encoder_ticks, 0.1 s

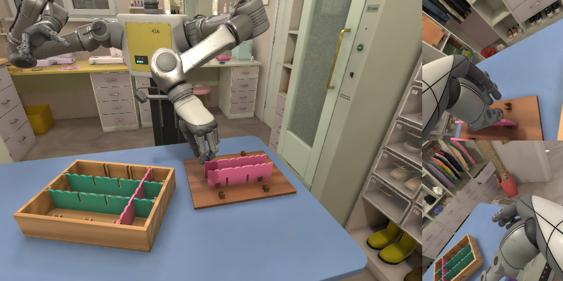R joints 31 69 9 143 -116 84 -52, 488 -212 346, 50 75 -42, 76 -62 -20, 104, tips 9 -10 133, 25 112 135, 7 113 135, -11 113 131. L joints 90 58 -103 96 62 -82 108, 736 353 136, -8 13 -99, -66 -75 -4, 14, tips 16 -35 134, 25 -66 136, 6 -65 135, -11 -43 71. Torso joints 720. Base. Camera 1222 444 454, -87 -12 -49, -14 99 1
2399,2834,2155,3676,725,3009,1460,104,9,-10,133,25,112,135,7,113,135,-11,113,131,3077,2710,881,3135,2756,1115,3282,14,16,-35,134,25,-66,136,6,-65,135,-11,-43,71,720,0,0,2048

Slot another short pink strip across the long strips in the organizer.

2399,2835,2154,3676,724,3010,1461,104,9,-10,133,25,112,135,7,113,135,-11,113,131,3082,2758,843,3172,2726,1151,3134,14,16,-35,134,25,-66,135,6,-65,135,-11,-44,71,720,0,0,2048
